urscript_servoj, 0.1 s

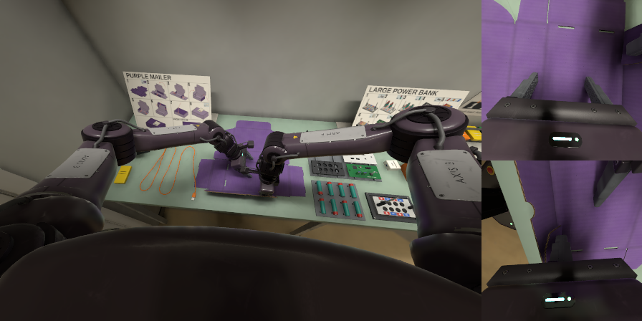R joints 84 21 -117 101 -63 -12 78, 385 -65 43, 0 0 -100, 100 0 0, 0. L joints 66 26 -100 74 -41 8 46, 502 1 18, 1 -54 -84, -100 -1 0, 89. Torso joints 820. Base. Head 6 58. Camera 122 8 696, 52 5 -85, 10 -100 0
servoj([1.4579, 0.3692, -2.0379, 1.7656, -1.0930, -0.2008, 1.3700]) # right
rq_move(255) # right
servoj([1.1605, 0.4606, -1.7480, 1.2991, -0.7100, 0.1392, 0.7953]) # left
rq_move(48) # left
set_torso([0.820])
set_base([0.000, 0.000, 0.0000])
set_head([0.0988, 1.0205])

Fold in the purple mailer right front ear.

servoj([1.4673, 0.3861, -2.0364, 1.7500, -1.0897, -0.1821, 1.3393]) # right
servoj([1.1462, 0.4475, -1.7625, 1.2820, -0.7039, 0.1282, 0.7856]) # left
rq_move(46) # left
set_torso([0.819])
set_head([0.0974, 1.0202])
